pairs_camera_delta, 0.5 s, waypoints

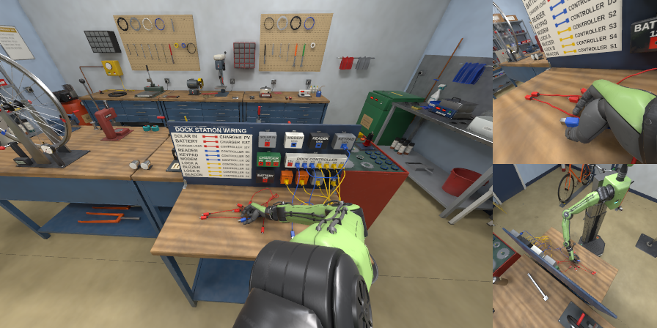R -11 278 831, -71 67 22, -29 -56 77, 16, tips 15 25 125, 15 69 125, 6 43 74, -10 40 66. Base. Head -60 36. Camera 724, 0 -81 -58

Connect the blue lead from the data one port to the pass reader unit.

position x=+0 y=+0 z=+1 rotation rx=+0.0 ry=+0.1 rz=+0.0 grip=-10 thumb thumb_x=+0 thumb_y=+8 thumb_z=+0 index index_x=+0 index_y=-6 index_z=+1 middle middle_x=+0 middle_y=+0 middle_z=+0 ring ring_x=+0 ring_y=+0 ring_z=-1 | base forward=+0 left=+0 turn_left=+0.0
